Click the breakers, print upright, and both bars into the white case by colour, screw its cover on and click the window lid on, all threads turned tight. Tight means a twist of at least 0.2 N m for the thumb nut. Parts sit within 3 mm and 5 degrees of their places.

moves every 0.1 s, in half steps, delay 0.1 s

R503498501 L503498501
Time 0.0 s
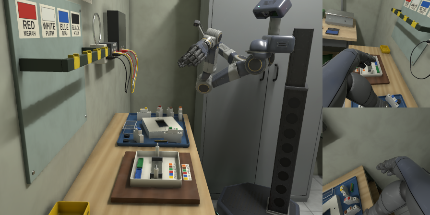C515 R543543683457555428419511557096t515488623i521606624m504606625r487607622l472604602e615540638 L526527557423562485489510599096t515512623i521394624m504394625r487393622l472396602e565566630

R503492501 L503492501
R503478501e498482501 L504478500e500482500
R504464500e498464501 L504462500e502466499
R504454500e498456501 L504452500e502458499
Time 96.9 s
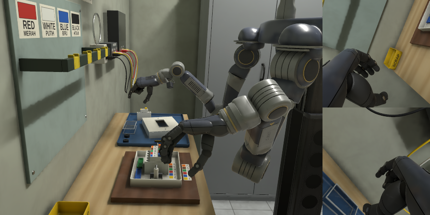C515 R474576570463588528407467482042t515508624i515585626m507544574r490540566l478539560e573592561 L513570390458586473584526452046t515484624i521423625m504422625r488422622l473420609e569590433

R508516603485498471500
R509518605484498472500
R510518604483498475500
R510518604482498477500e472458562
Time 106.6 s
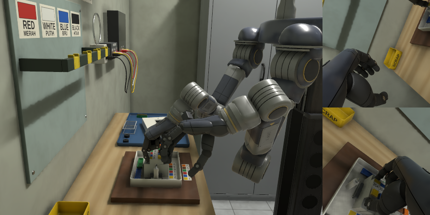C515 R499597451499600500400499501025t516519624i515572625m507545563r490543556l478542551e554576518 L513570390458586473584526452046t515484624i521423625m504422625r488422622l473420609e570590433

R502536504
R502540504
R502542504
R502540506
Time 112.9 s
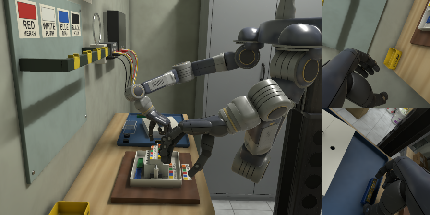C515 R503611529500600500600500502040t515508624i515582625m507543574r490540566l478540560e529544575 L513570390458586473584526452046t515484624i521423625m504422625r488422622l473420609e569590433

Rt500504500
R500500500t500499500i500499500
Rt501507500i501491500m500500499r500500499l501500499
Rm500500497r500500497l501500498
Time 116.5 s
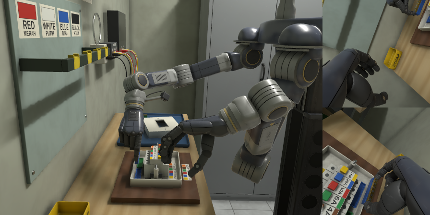C515 R483594452499600499499499400034t515513624i515578625m507545563r490543557l478542551e525544543 L513571390458586473584526453046t515484624i521423625m504422625r488422622l473420609e569590433

R511536504492500521500
R511528506492500523500
R511520504494500522500e506516530
R510514502496500517500
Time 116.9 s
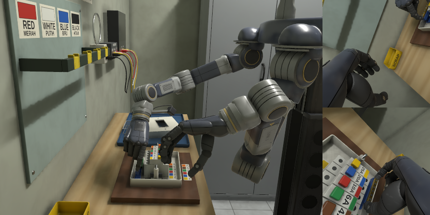C515 R484602452485599494500494400034t515513624i515578625m507545563r489543556l478542551e527551549 L513570390458586473584526452046t515484624i521423625m504422625r488422622l473420609e569590433

R507512501498498512500
R505506502
R506502504
R505500507
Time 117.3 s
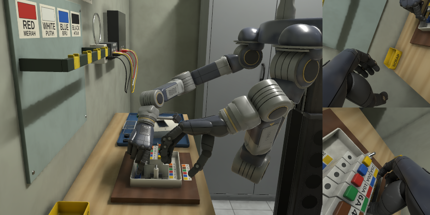C515 R485605452475597493502493400034t515513624i515578625m507545563r489543556l478542551e528553552 L513570390458586473584526453046t515484624i521423625m504422625r488422622l473420609e569591433

R506500508
R504502505508502492500
R497504499514504483500
R495504498511502476500t504524496
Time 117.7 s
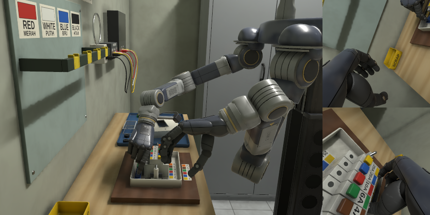C515 R486605453477597495501495400034t514513624i515578625m507545563r489543556l478542551e527552552 L513570390458586473584526452046t515484624i521423625m504422625r488422622l473420609e569591433

R494504501504500470500
R494504502500500470500
R496502502500500474500
R500504500500500489500
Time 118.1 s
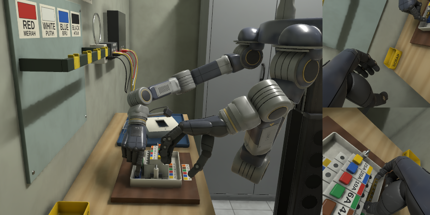C515 R484606453498600499499499400034t515513624i515578625m507545563r489543556l478542551e527550542 L513571390458586473584526453046t515484624i521423625m504422625r488422622l473420609e569591433

R503504501501500502500
R504504500500500504500
hold
R503504501
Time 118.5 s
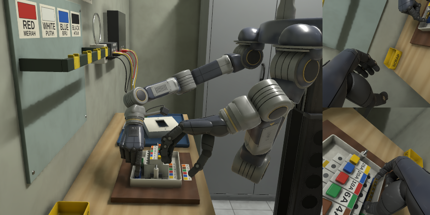C515 R484606452501600499499499400034t516513625i515577625m507545563r489543556l478542551e527550540 L513570390458586473584526452046t515484624i521423625m504422625r488422622l473420609e569591433

hold
R503506501
R503514501
R505524502501500502500
R505530502502500504500
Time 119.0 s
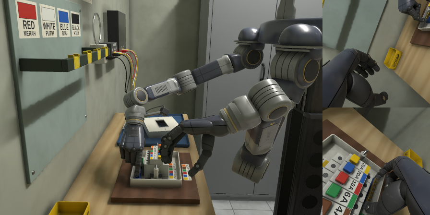C515 R484606452501600499499499400034t516512624i515577625m507545563r489543556l478542551e527550540 L513570390458586473584526452046t515484624i521423625m504422625r488422622l473420609e569590433

R503534503t501525496
R503534503
hold
R504522505
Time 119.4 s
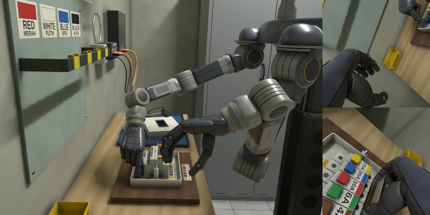C515 R484607452499600499499499400035t516511624i515576625m507545563r489543556l478542551e527550540 L513570390457586473584526452046t515484624i521423625m504422625r488422622l473420609e569590433

R504510505e500498504
R503500503
R503490503
R503490503
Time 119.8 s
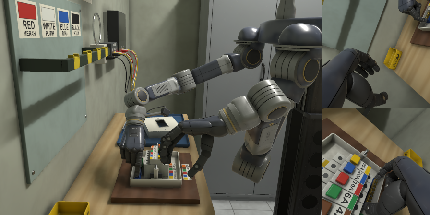C515 R484606452500600500499500400035t516512624i515576625m507545563r489543556l478542551e527549541 L513571390458587473584526452046t515484624i521423625m504422625r488422622l473420609e570590433

hold
hold
R503492503
hold
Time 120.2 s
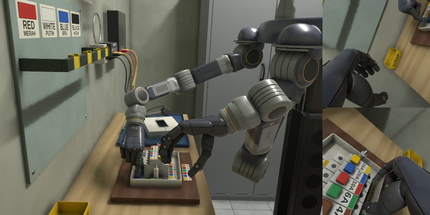C515 R484606452500600500499500400034t516512624i515577625m507545563r489543556l478542551e527549541 L513570390458586473584526453046t515484624i521423625m504422625r488422622l473420609e570590433

Rt501518497i502481496
R503494501t500506499i500493499
R503492501t500499500i500501500
R503472503t500498500i500502500
R503448503t500497500i500503500
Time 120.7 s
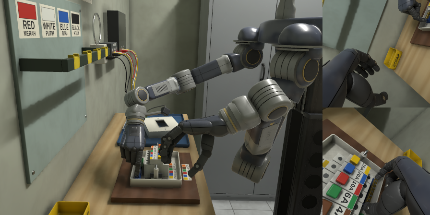C515 R484605452500600499499499400037t516510624i515578625m507545563r489543556l478542551e527549541 L513570390458586473584526453046t515484624i521423625m504422625r488422622l473420609e570590433

R501430508t500493500i500508500m500499503r500499502l500499501
R503418516498502501500t500491500i500512500m500499506r500498506l501498505e485464526
R501418539494508507500i500510500r500499504l500499503
R500430561490514513500m500500506r501497504l501499505
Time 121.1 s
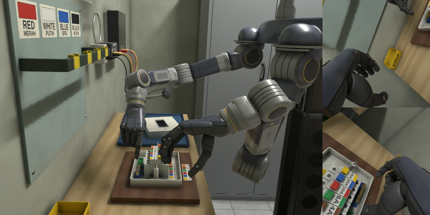C515 R484588454498600498498498400048t516503624i515588626m507544567r490542560l478540554e524543545 L513571390458586473584526453046t515484624i521423625m504422625r488422622l473420609e570590433

R500452585486520517500t499499500m499499505r501498504l501499504
R503476601483522521500m499499505r500499505e534528625
R503494603483522521500e550536620
R502504600483524521500m500500501l500500501e561542606
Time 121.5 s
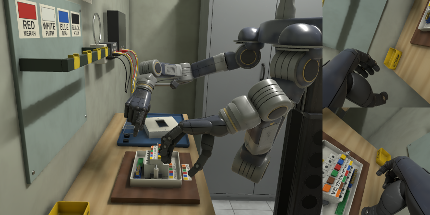C515 R483579474482598488483485402051t515501624i515591626m506543574r490540565l479539558e528545570 L513570390458586473584526452046t515484624i521423625m504422625r488422622l473420609e569590433

R501508598485524522500l500500501
R503508597487524521500
R503508597487526521500
R501508598489528520500
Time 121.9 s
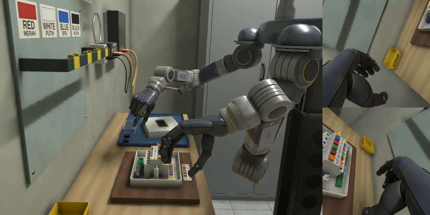C515 R482581495464592482469470410051t514501624i515591626m506543574r490540566l478539559e544556591 L513570390458586473584526452046t515484624i521423625m504422625r488422622l473420609e569591433

R500508600490530517500e603548541
R499510603492530517500e604544529
R497510604493532509500e593538519
R497508604494532502500
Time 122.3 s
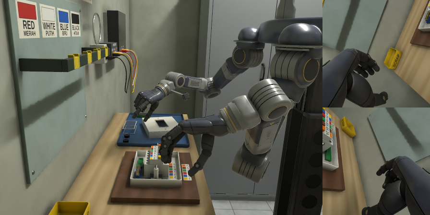C515 R481583518448584486454459421051t514501624i515591626m506543574r490540566l478539559e568567601 L513570390458586473584526452046t515484624i521423625m504422625r488422622l473420609e570590433

R497508604497532499500
R495508605497534499500
R495506605497534499500
R497506604497532499500
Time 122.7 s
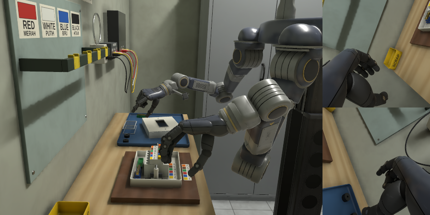C515 R480585541446584496436456437051t514501624i515591626m506543574r490540566l478539559e585573602 L513570390458586473584526452046t515484624i521423625m504422625r488422622l473420609e569590433

R497508604496532500500
R495508605495534498500
R494506603496532491500e517500499
R494506603495530485500e499486513
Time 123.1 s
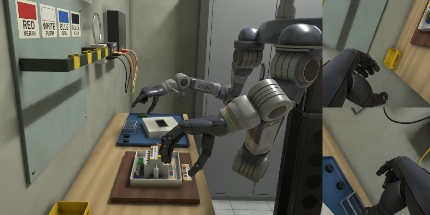C515 R479586565448585507422455457051t514501624i515591626m506543574r490540566l478539559e595577599 L513570390458586473584526452046t515484624i521423625m504422625r488422622l473420609e569590433

R494504601494530481500e489480520
R492504597491530480500e480476524
R493504595490528478500e475468528
R493504595490526476500e471464530
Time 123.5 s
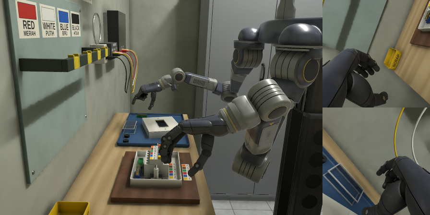C515 R478588588464592512408466479051t514501624i515591626m506543574r490540566l478539559e594573603 L513570390458586473584526452046t515484624i521423625m504422625r488422622l473420609e569590433

R493504595490524476500e470460531
R492504597490524476500e467456530
R492504602488524477500e463454525
R494510601488522477500e459454522
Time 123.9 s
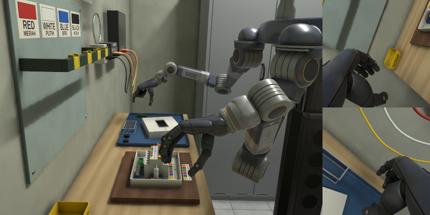C515 R477590610484598508401484499051t514501624i515591626m506543574r490540566l478539559e587564610 L513570390458586473584526452046t515484624i521423625m504422625r488422622l473420609e569590433

R496526591489520479500
R495540574490518482500
R498542545495512489500
R501536517498506496500
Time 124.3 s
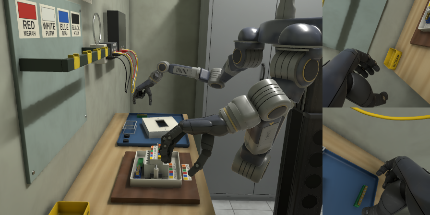C515 R476597628499600500401499514051t514501624i515591626m506543574r490540566l478539559e579556613 L513570390458586473584526452046t515484624i521423625m504422625r488422622l473420609e569590433

R502520504
R502506499
hold
hold
hold
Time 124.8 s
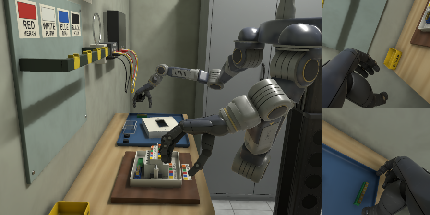C515 R476601629500600500401500516051t514501624i515591626m506543574r490540566l478539559e578558612 L513570390458586473584526452046t515484624i521423625m504422625r488422622l473420609e569590433

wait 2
R503496497
hold
R502498499
hold
